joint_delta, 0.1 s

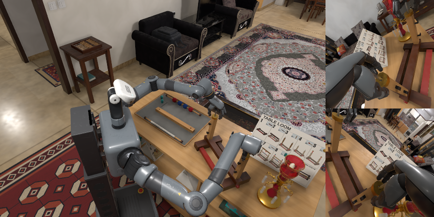R joints 57 65 -32 94 81 -75 4, 662 -262 292, -1 0 -100, 85 52 -1, 46, tips 16 15 124, 26 78 125, 6 78 125, -13 40 63. L joints 76 52 -55 96 77 -69 22, 654 58 295, 0 1 -100, -79 61 1, 46, tips 17 -15 124, 26 -79 125, 6 -78 125, -13 -40 63. Torso joints 570. Base. Camera 3 -766 1223, 25 70 -66, 95 -32 2

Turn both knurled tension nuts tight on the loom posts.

R543448525364641420174495t501505500i500497500m500497500r500500503 L524485450539354418815495t500495500i500503500m500503500r500500503 B500500500
